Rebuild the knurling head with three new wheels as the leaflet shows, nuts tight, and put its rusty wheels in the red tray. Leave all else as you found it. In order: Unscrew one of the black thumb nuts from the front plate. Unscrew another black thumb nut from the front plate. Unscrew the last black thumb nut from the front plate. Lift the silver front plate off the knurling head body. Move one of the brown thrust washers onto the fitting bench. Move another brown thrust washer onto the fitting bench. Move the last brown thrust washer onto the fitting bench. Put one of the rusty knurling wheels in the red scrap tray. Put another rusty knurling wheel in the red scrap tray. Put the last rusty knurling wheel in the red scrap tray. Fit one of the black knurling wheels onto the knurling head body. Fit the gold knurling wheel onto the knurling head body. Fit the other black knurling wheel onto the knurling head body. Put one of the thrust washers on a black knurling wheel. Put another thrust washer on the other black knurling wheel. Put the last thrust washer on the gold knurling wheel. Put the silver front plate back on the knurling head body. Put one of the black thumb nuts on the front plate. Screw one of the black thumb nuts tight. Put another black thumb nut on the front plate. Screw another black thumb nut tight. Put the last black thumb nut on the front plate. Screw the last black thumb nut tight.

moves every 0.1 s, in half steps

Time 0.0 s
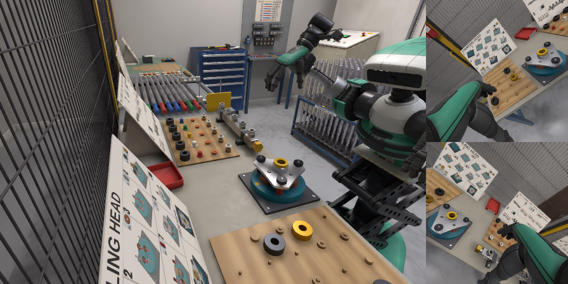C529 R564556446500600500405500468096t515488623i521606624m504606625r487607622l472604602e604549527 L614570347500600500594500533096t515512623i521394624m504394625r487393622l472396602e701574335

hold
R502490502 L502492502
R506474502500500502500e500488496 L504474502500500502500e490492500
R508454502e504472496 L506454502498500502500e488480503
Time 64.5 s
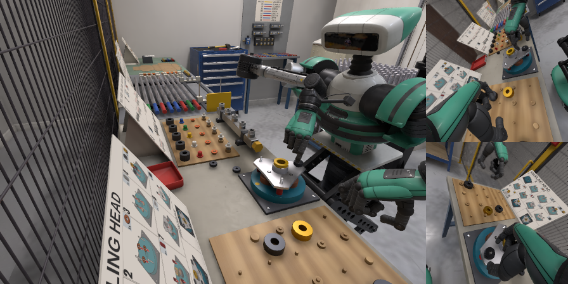C529 R569597399499600500449499414027t515518624i515577626m506543574r490540566l479539559e537549494 L576589326500600500576500435023t516480606i517427607m506456574r490460567l478461560e672551329

R500524498
R502530500
R502526502
R505516514498500500500e500502508
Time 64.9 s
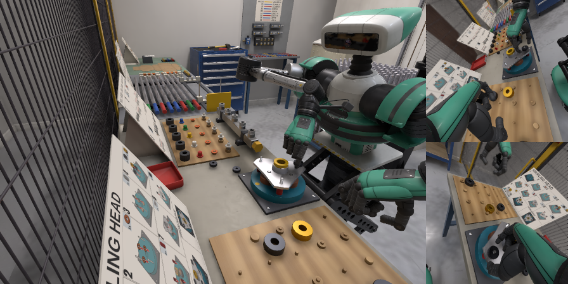C529 R569602398499600500449499414027t515518624i515577626m506543574r490540566l479539559e537551493 L576589326500600500576500435023t516480606i517427607m506456574r490460567l478461560e672551329

R507506524
R509500526
R513498515
R518500505i500496500
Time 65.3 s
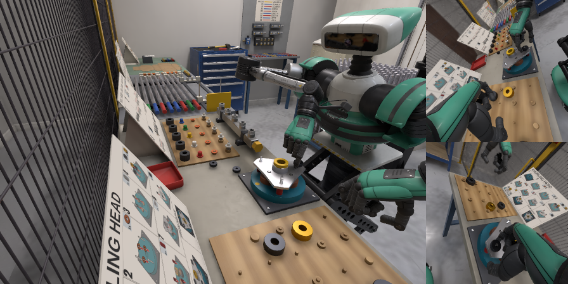C529 R570603402499600499449498414030t515518624i515582626m506543574r490540566l479539559e536551496 L576589326500600500576500435023t516480606i517427607m506456574r490460567l478461560e672552329

R526500499i500492499
R528500503i501490499
R526500507i501488499
R521500515i501486499
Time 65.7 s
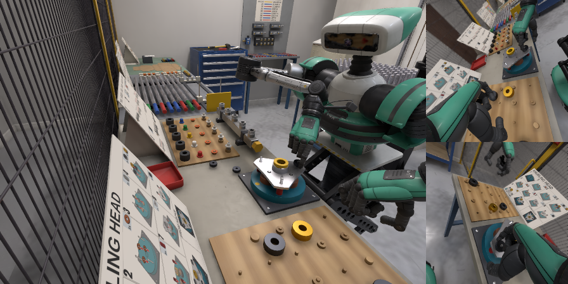C529 R575603402499600499449498414031t515518624i515584625m506543574r490540566l479539559e537551493 L576589326500600500576500435023t516480606i517427607m506456574r490460567l478461560e672552329

R513500519i501484499
R503500524i501485499
R495498522i500490499
R487498521
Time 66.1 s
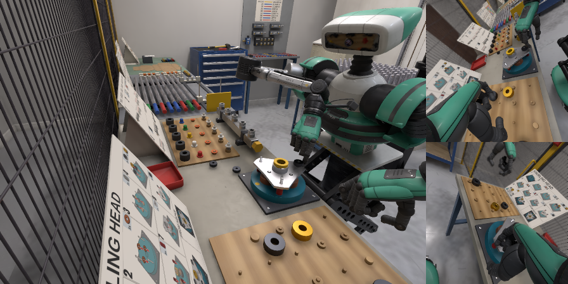C529 R577603406499600499450498413023t515518624i516568624m506543574r490540566l479539559e537551495 L576589326500600500576500435023t516480606i517427607m506456574r490460567l478461560e672552329

R481500517i499500500
R481500513i499503501
R476500507i498506501
R474500501i498508501
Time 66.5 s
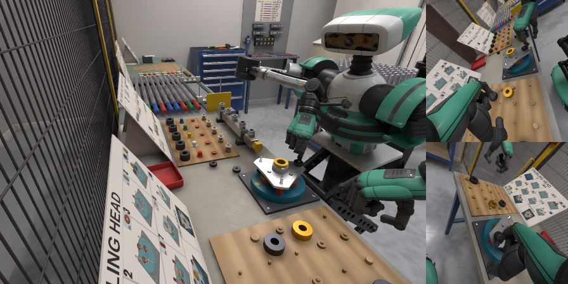C529 R573603408499600499450499414022t515518624i516566624m506543574r490540566l479539559e536551501 L576589326500600500576500435023t516480606i517427607m506456574r490460567l478461560e672552329

R472500493i498510501e502494508
R475502485i498512501e502494498
R481502477i498514501e501498488
R495502474i499514501
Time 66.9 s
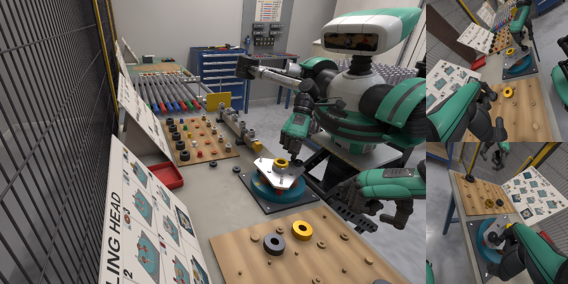C529 R569603407499600499449499414025t515518624i514573625m506543574r490540566l479539559e536551501 L576589327500600500576500435023t516480606i517427607m506456574r490460567l478461560e672552329

R505500476i500510500
R515498481i501505500
R520498489i501499500
R524498493i501495500
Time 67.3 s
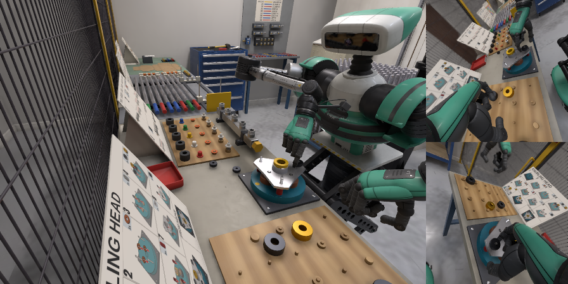C529 R570603403499600499449499414031t515518624i514584625m506543574r490540566l479539559e536551497 L576589326500600500576500435023t516480606i517427607m506456574r490460567l478461560e672551329

R528500495i501492500
R528500499i501490500
R524500507i501489500
R519500515i501487500
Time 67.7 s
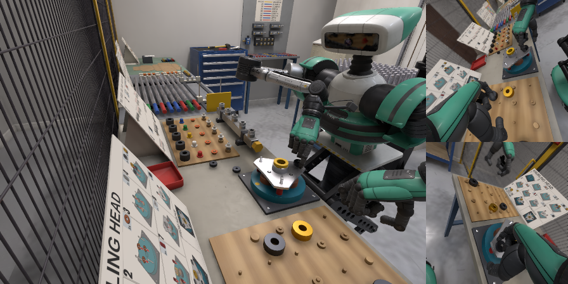C529 R575603402499600499449499414031t515518624i514584625m506543574r490540566l479539559e537550493 L576589326500600500576500435023t516480606i517427607m506456574r490460567l478461560e672551329

R513500519i501486499
R503500522i501486499
R495500524i500489499
R487500523
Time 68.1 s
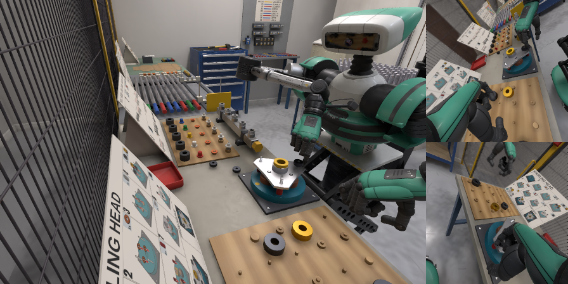C529 R577603405499600499450499413024t515518624i517570625m506543574r490540566l479539559e537550495 L576589326500600500576500435023t516480606i517427607m506456574r490460567l478461560e672551329

R481500519i498499500
R477500513i498503500
R474500509i498506500
R472500501i498508501
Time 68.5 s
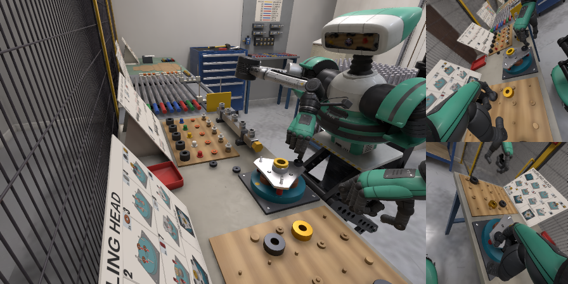C529 R574603408499600499450499413022t515518624i516566624m506543574r490540566l479539559e536551500 L576589326500600500576500435023t516480606i517427607m506456574r490460567l478461560e672551329

R470500493i498511501
R473502485i498513501
R481502479i498515502
R493502474i499515501e503492478
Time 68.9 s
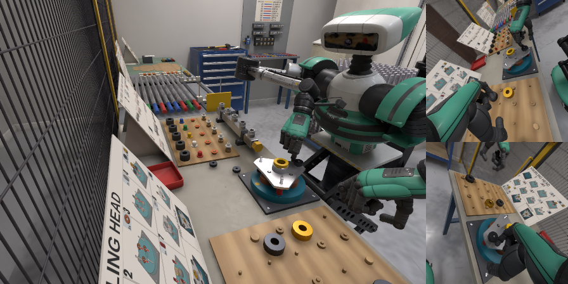C529 R569603407499600499449499414024t515518624i515570624m506543574r490540566l479539559e536552501 L576589327500600500576500435023t516480606i517427607m506456574r490460567l478461560e672551329

R503500476i500511501
R513498481
R520498489i501498500
R524500493i501494500
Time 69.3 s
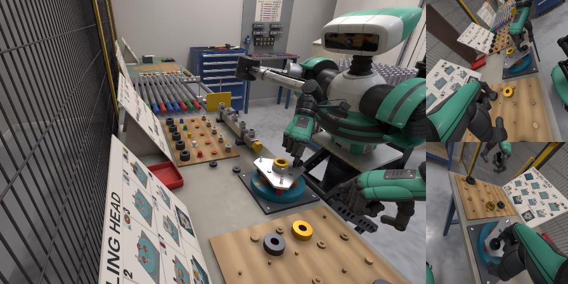C529 R570603403499600499449499414031t515518624i514585626m506543574r490540566l479539559e536551497 L576589326500600500576500435023t516480606i517427607m506456574r490460567l478461560e672552329

R528500495i501491500
R528500501i501489500
R524500507i502488499
R519500515i502486499
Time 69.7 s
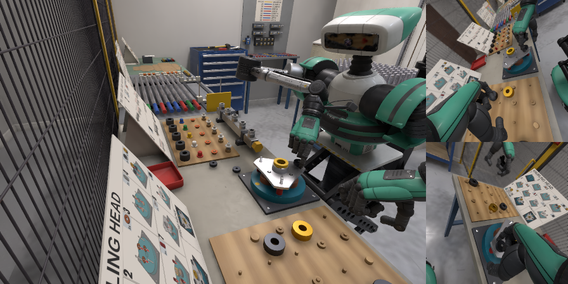C529 R574603402499600499449499414031t515518624i514584626m506543574r490540566l479539559e537550493 L576589326500600500576500435023t516480606i517427607m506456574r490460567l478461560e672552329

R513500519i501486499
R503498522i500487499
R495498522
R487500521i499496499
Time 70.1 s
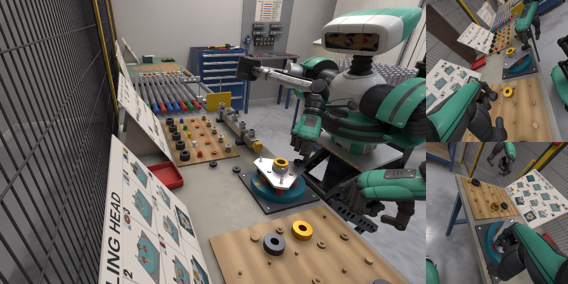C529 R577603405499600499450499413024t515518624i517570625m506543574r490540566l479539559e537550495 L576589326500600500576500435023t516480606i517427607m506456574r490460567l478461560e672552329

R481500519i498500500
R477500515i498503500
R472500511i498506501
R470502501i498508501
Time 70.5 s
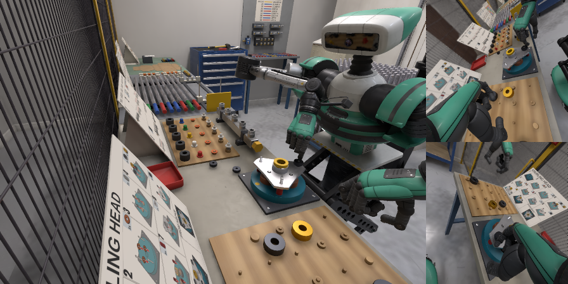C529 R574603408499600499450498413022t515518624i516566624m506543574r490540566l479539559e536551500 L576589326500600500576500435023t516480606i517427607m506456574r490460567l478461560e672552329

R470502493i498511501
R475502485i498513501
R481502479i498515502
R493502474i499516502
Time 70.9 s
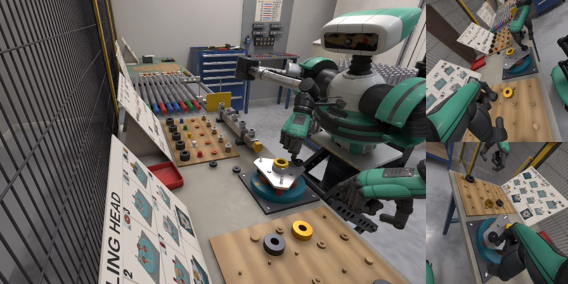C529 R569603407499600499449498414025t515518624i514573625m506543574r490540566l479539559e536552501 L576589327500600500576500435023t516480606i517427607m506456574r490460567l478461560e672552329

R503500476i500512501e503494474
R515500481e503490474
R518498489i501497500
R514498495i501493500
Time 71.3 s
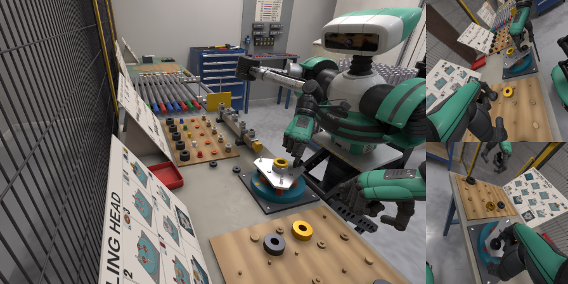C529 R571603403499600499449499414031t515518624i514585626m506543574r490540566l479539559e536550496 L576589326500600500576500435023t516480606i517427607m506456574r490460567l478461560e672551329

Ri501491499
Ri501489499
Ri501489499
Ri501488499
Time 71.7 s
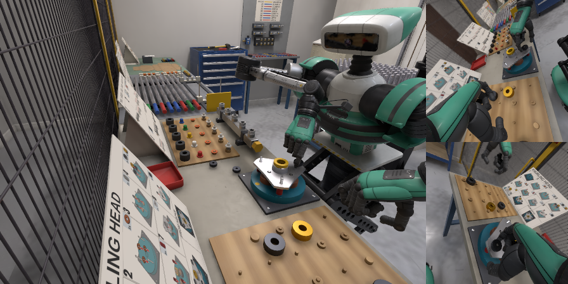C529 R571603402499600499449499414030t515518624i514582625m506543574r490540566l479539559e537550496 L576589326500600500576500435023t516480606i517427607m506456574r490460567l478461560e672551329

Ri502487499
Ri502486499
Ri502485499
R508500504i502484499
R518500501i502484498
R526500503i502483498
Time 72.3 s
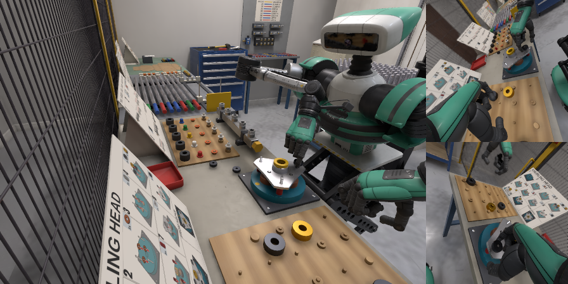C529 R572603401499600499449498414030t515518624i515581626m506543574r490540566l479539559e537550495 L576589326500600500576500435023t516480606i517427607m506456574r490460567l478461560e672551329

R528500507i502482498
R525500515i502481497
R517500521i501481497
R507498524
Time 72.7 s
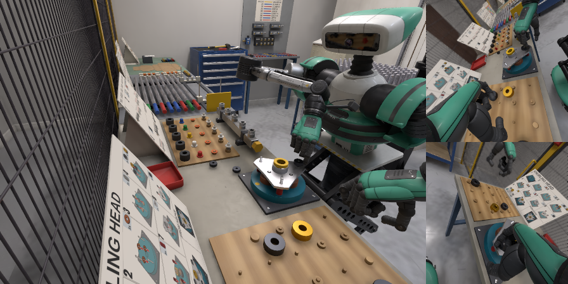C529 R577603403499600499450499414021t515518624i517564623m506543574r490540566l479539559e537550493 L576589326500600500576500435023t516480606i517427607m506456574r490460567l478461560e672551329

R499498522i499496499
R495500518i498507502
R489500517i498512502
R483498515i499512502
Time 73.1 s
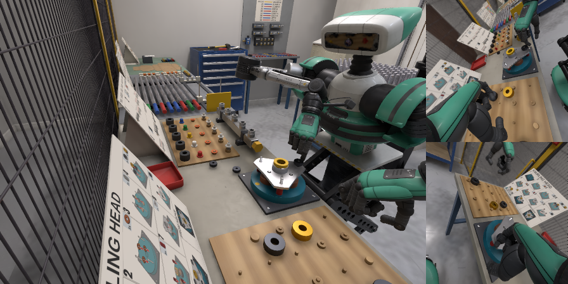C529 R576603407499600499450499414022t515518624i516566624m506544574r490540566l479539559e536550497 L576589326500600500576500435023t516480606i517427607m506456574r490460567l478461560e672551329

R477500513i498513501
R470500505i498514501
R468500495i498515501
R471500487i498517501
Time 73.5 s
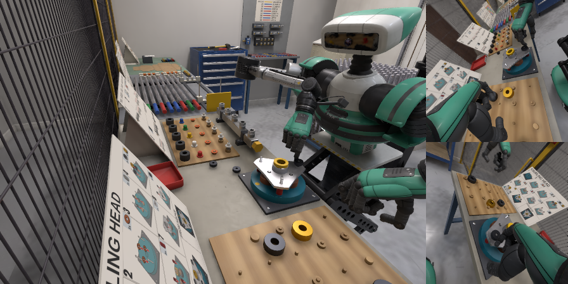C529 R571602409499600499449498414023t515518624i516568624m506544574r490540566l479539559e536551502 L576588327500600500576500435023t516480606i517427607m506456574r490460567l478461560e672551329

R477502479i498518501
R489502474502500500500i499516501
R499500474
R507498480i501496500e503490474
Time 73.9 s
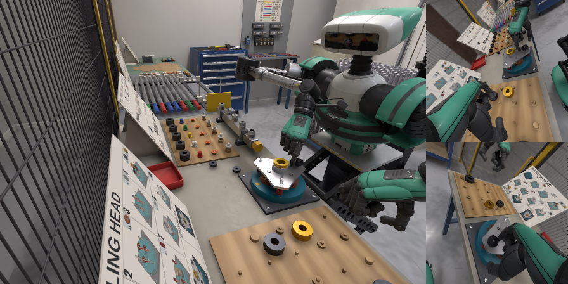C529 R569603404499600500449499414032t515518624i514586626m506544574r490540566l479539559e536552499 L576589326500600500576500435023t516480606i517427607m506456574r490460567l478461560e672551329

R515498487i501491500
R522500491i501491500
R526500493i501493500
R530500497i501491500
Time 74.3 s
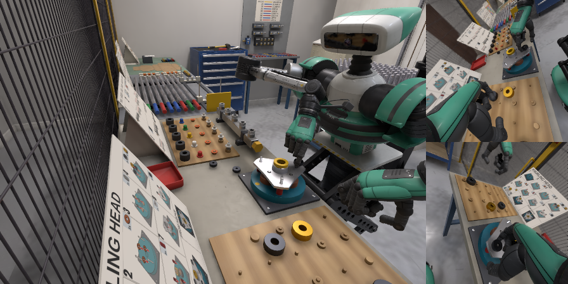C529 R572602402499600499449499414031t515518624i514584626m506543574r490540566l479539559e537550495 L576589326500600500576500435023t516480606i517427607m506456574r490460567l478461560e672551329

R528500505i502489499
R525500511i502488499
R519500517i502486499
R511500522i500486499
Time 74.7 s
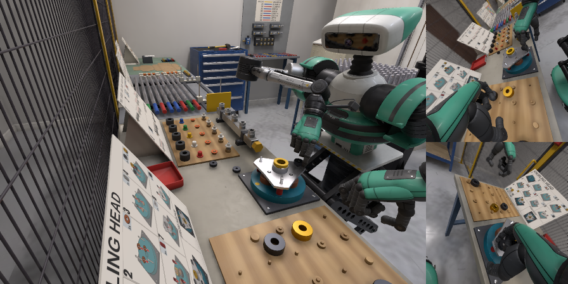C529 R577603403499600499450499414028t515518624i517578625m506544574r490540566l479539559e537550493 L576589326500600500576500435023t516480606i517427607m506456574r490460567l478461560e672551329

R499500524i499487498
R491498522
R485498521i499497499
R479500517i499502501
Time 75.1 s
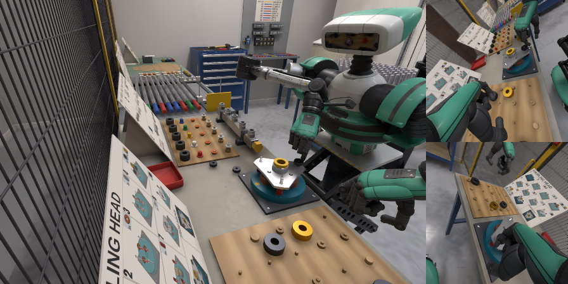C529 R576602407499600499450499414022t515518624i516566623m506543574r490540566l479539559e537550497 L576589326500600500576500435023t516480606i517427607m506456574r490460567l478461560e672551329

R475500513i498505501
R472502507i498508502
R470502499i498511502
R472502491i498513502
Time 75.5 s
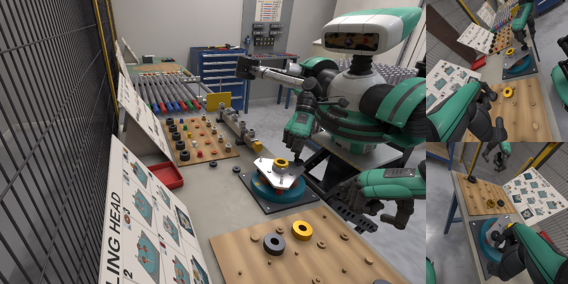C529 R571602409499600499450499414022t515518624i516566624m506543574r490540566l479539559e536551501 L576589327500600500576500435023t516480606i517427607m506456574r490460567l478461560e672551329

R477502481i498515501
R487502475i498515501e501494484
R497502474i499512500
R509500480i500506500
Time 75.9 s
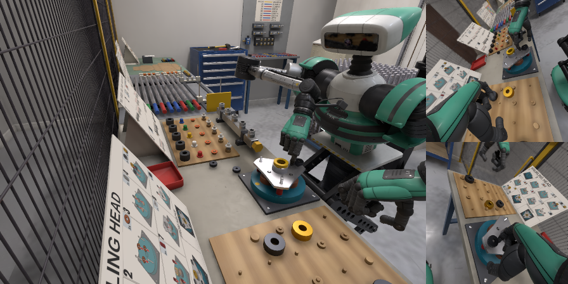C529 R568603404499600500449499414030t515518624i514582625m506543574r490540566l479539559e536551499 L576589326500600500576500435023t516480606i517427607m506456574r490460567l478461560e672552329

R517498487i501498500
R518498493i501494500
Ri501493500
Ri502491500
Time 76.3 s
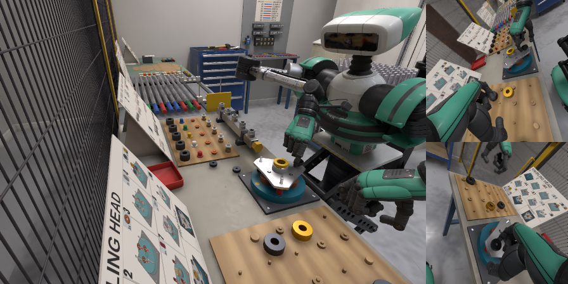C529 R570602402499600500449499414031t515518624i513583625m506543574r490540566l479539559e537550496 L576589326500600500576500435023t516480606i517427607m506456574r490460567l478461560e672552329

Ri502490500
Ri502489500
Ri502488499
Ri503487499
Ri503486499
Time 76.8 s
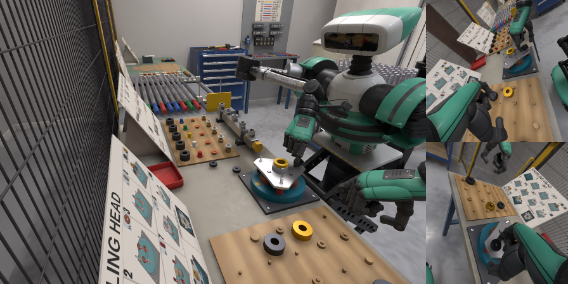C529 R570602402499600499449499414030t515518624i514581626m506543574r490540566l479539559e537550496 L576589326500600500576500435023t516480606i517427607m506456574r490460567l478461560e672552329

R508500504i503486499
R516498501i502485498
R526498501i502484498
R530498505
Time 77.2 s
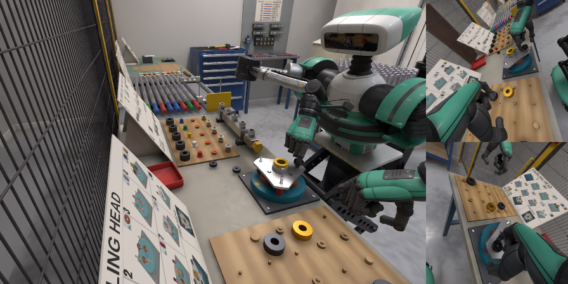C529 R572602401499600499449499414030t515518624i515581626m506543574r490540566l479539559e537550494 L576589326500600500576500435023t516480606i517427607m506456574r490460567l478461560e672552329

R529498511i501482498
R521498519i501482497
R511498524
R501498522i499495499
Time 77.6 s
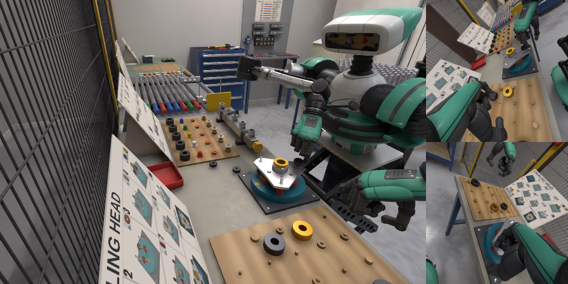C529 R577602404499600499450499414021t515518624i517564623m506543574r490540566l479539559e537550493 L576589326500600500576500435023t516480606i517427607m506456574r490460567l478461560e672551329

R495500518i498506501
R491500516i498511502
R487500517i499511502
R479500513i498512502
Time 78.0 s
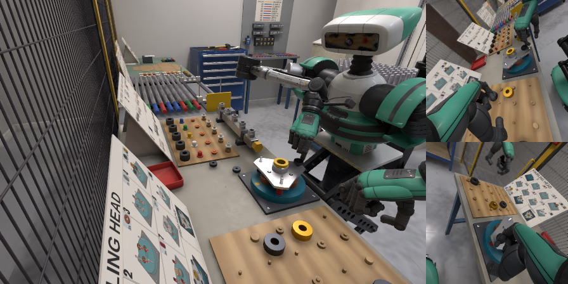C529 R576602407499600499450499414023t515518624i516567624m506544574r490540566l479539559e536550498 L576589326500600500576500435023t516480606i517427607m506456574r490460567l478461560e672552329

R472500509i498513501
R470500499i498514501
R472502491i498515501
R477502481i498516501
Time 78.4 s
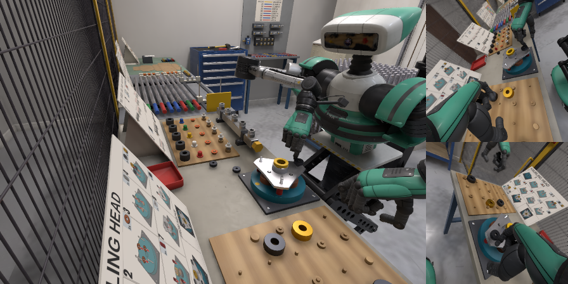C529 R570602409499600499449499414025t515518624i515573625m506543574r490540566l479539559e536551502 L576589327500600500576500435023t516480606i517427607m506456574r490460567l478461560e672552329

R485502475i499514500e501496486
R495500476
R503498480i501496500
R513500485i501491500
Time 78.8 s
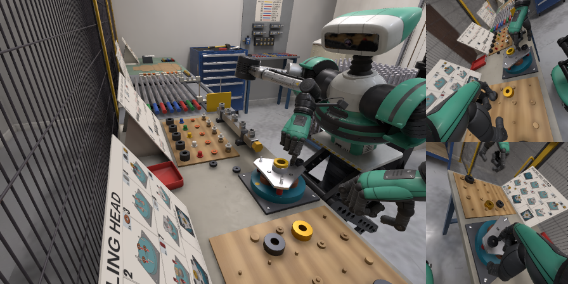C529 R568602404499600500449499414032t515518624i514586625m506543574r490540566l479539559e536551499 L576589326500600500576500435023t516480606i517427607m506456574r490460567l478461560e672552329

R520500489
R524500493i501494500
R528500493i501493500
R527500483i501491500
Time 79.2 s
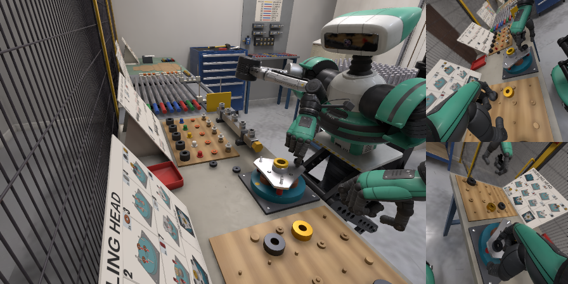C529 R572602402499600499449499414031t515518624i514583626m506543574r490540566l479539559e537550494 L576589326500600500576500435023t516480606i517427607m506456574r490460567l478461560e672552329

R519500475i501499500
R487500481t501503500i501498500
R458498494t501512499i501491499m500500497r500501498l500500498
R460500502t501517497i501483497r500500497
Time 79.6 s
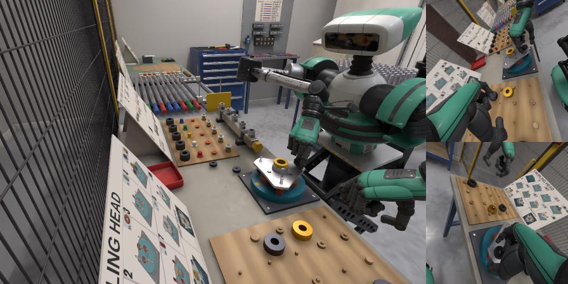C529 R571602398499600500449499414023t515522624i516576626m506544573r490540565l479539559e537551492 L576589326500600500576500435023t516480606i517427607m506456574r490460567l478461560e672552329

Rt500497501i500499500m500500501r500500501l500500501
Rt499491501i499506501
Rt499497501i499501501
Rt500509499i500490499m500500499r500501499l500500499
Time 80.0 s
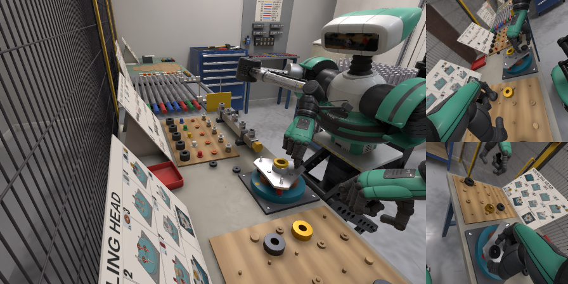C529 R569602398499600500449499414023t515520624i515574625m506543574r490540566l479539560e537551493 L576589326500600500576500435023t516480606i517427607m506456574r490460567l478461560e672552329

Rt500503500i500498500m500500501r500501500l501500500
Rt500505500i500496500m500500501r500500501l501500500
Rt500502500r500500501
Rt501509498i501490498m500500498r500500498l500500498
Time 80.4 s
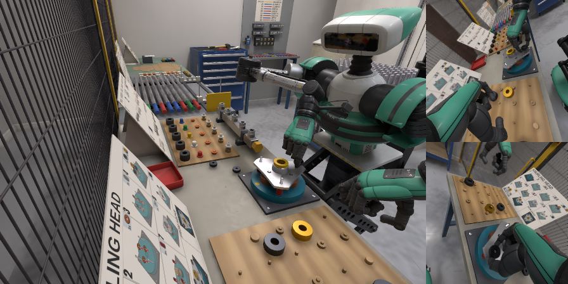C529 R569602398499600500449499414015t515526624i515568626m506543574r490540566l479539560e537551493 L576589326500600500576500435023t516480606i517427607m506456574r490460567l478461560e672552329

Rt501514496i502485496m500500497r500500497
Rt501516495i502485495m500500497r500500497l500500497
Rt501516495i502484495m500500497r500500497
Rt501516496m500500497r500500497l501501497
